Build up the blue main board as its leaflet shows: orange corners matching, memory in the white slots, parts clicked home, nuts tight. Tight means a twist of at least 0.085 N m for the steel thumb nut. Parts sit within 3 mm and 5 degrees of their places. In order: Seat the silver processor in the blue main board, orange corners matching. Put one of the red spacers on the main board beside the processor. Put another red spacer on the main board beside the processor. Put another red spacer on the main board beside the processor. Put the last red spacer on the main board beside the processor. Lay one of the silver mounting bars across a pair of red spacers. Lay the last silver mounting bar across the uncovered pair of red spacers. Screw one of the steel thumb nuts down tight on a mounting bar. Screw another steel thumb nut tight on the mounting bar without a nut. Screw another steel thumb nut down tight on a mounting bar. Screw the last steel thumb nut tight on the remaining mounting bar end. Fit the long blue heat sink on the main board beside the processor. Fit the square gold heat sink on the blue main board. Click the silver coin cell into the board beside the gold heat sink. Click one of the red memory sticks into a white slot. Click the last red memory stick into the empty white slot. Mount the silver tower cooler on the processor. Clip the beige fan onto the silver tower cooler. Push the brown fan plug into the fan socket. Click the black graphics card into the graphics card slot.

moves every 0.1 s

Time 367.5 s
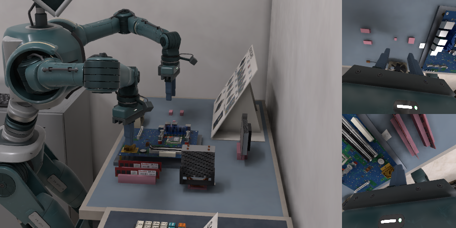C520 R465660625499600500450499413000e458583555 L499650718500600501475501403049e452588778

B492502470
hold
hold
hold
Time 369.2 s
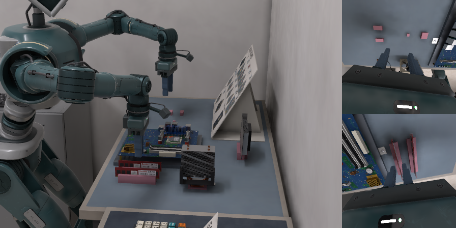C520 R475662611499600500489499401018e444587546 L496650732500600501472500404049e443590786

hold
hold
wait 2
R500500501 L500500500
hold
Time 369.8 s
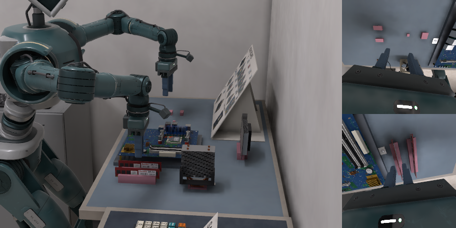C520 R475662611499600500489499401018e444587546 L496650732500600501472501404049e444590786

hold
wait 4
R501506501
R502513501
R502518501e505504502
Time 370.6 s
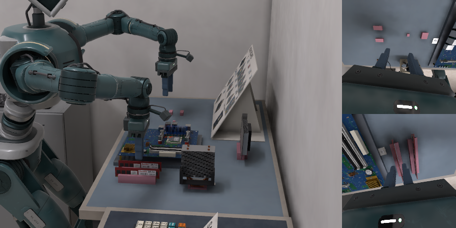C520 R475665611498600500489499401018e445588547 L496650732500600501472501404049e444590786

R501519501501500499500e505504504
R500516500
R500510500
R501505500
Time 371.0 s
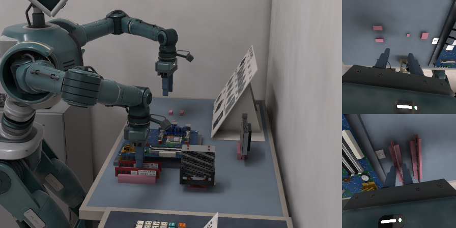C520 R476671611499600500489500401018e446590547 L496650732500600501472501404049e444590786

R500502500
hold
hold
R500500500500500500482
hold
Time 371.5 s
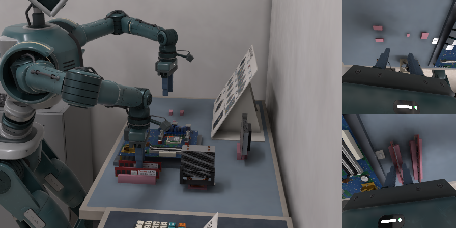C520 R476672611499600500489500401018e446590547 L496650732500600501472501404049e444590786

hold
hold
hold
hold
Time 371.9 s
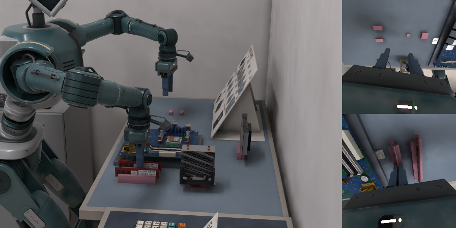C520 R476672611499600500489500401002e446590547 L496650732500600501472501404049e444590786

R500493500
R501486501
R506480506
R512478514
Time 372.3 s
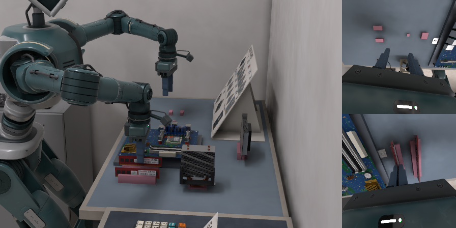C520 R477667612499600501489501401002e446588548 L496650732500600501472501404049e444590786

R522479524
R529482533
R533487538
R534492539500501500500e531492539
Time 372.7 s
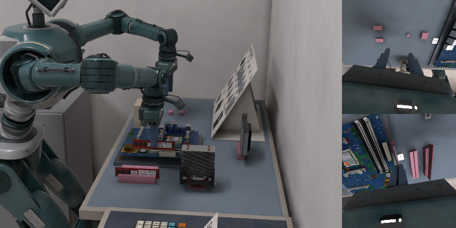C520 R488659625499600500489500401002e458584560 L496650732500600501472501404049e444590786

R531499536
R528504532
R519509521
R510511510
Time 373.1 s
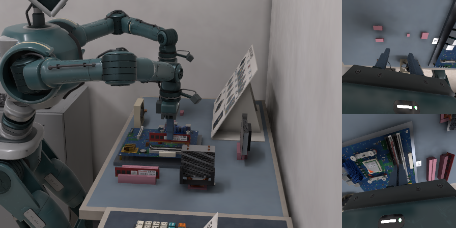C520 R499660638498600500489500401002e467584574 L496650733500600501472501404049e444590786

R503508503
R501503500
hold
hold
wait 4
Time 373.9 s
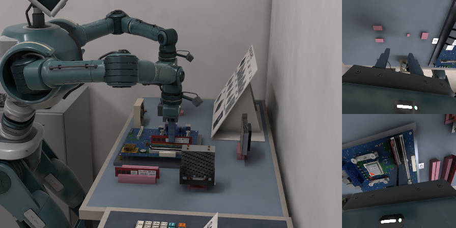C520 R500662639499600500489500401002e468586575 L496650732500600501472501404049e444590786

R500503499
R500506499500499500500
R500507499
R500506500
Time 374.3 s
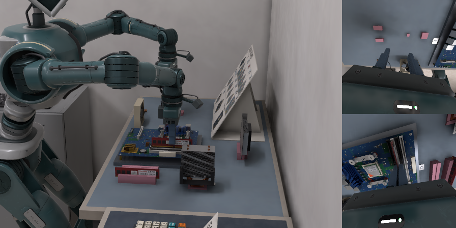C520 R500664639499600500489500401002e468587575 L496650732500600501472501404049e444590786

hold
hold
R499502500
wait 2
R499505500
R499508500
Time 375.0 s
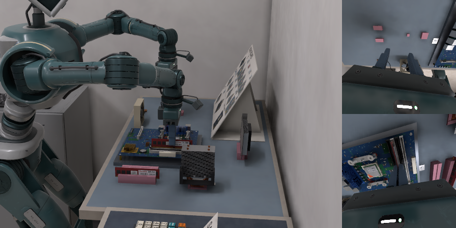C520 R500665639499600500489500401002e468587575 L496650732500600501472501404049e444590786

R499509500
R499511500
R499513500
R499514500
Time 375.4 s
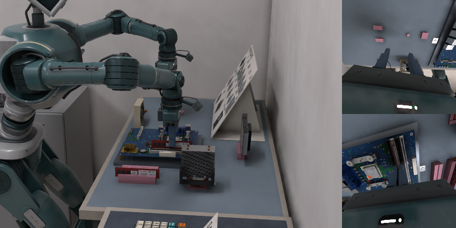C520 R500667639500600500489500401002e468588575 L495650732500600501472501404049e444590786

R499512500
hold
hold
R499507500
R499504500
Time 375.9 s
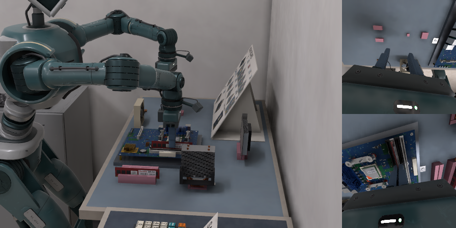C520 R500667639500600500489500401002e468588575 L496650732500600501472501404049e444590786

R499500500
R499497500
hold
hold
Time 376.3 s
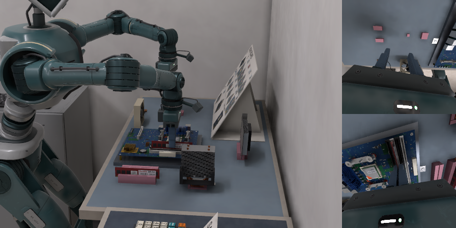C520 R500667639499600500489500401002e468588575 L496650732500600501472501404049e444590786

R499497500500500500516
hold
hold
hold
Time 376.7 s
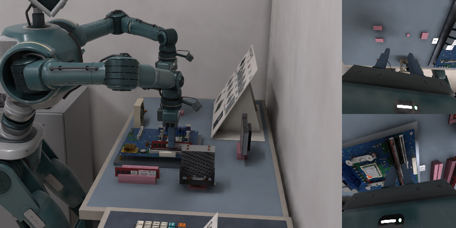C520 R500666639500600500489500401018e468588575 L496650732500600501472501404049e444590786

hold
hold
R500499500
R500493500
R500486500
